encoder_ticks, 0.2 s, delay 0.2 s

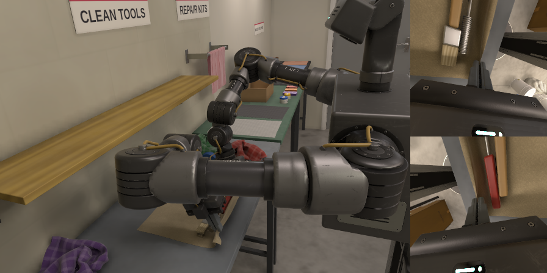R joints 105 17 -124 109 -47 21 -87, 420 -102 43, -29 16 -94, 96 1 -29, 2. L joints 92 20 -103 108 -68 16 -90, 417 90 43, -29 -18 -94, -96 -2 29, 2. Torso joints 734. Base. Camera 128 759 637, 38 -84 -38, -92 -38 -8
3244,2238,633,3293,1508,2285,1055,2,3100,2281,871,3272,1276,2227,1027,2,734,0,0,2048

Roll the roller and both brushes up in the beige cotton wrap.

3226,2230,626,3187,1501,2428,995,0,3093,2270,863,3158,1265,2348,944,0,734,0,0,2048
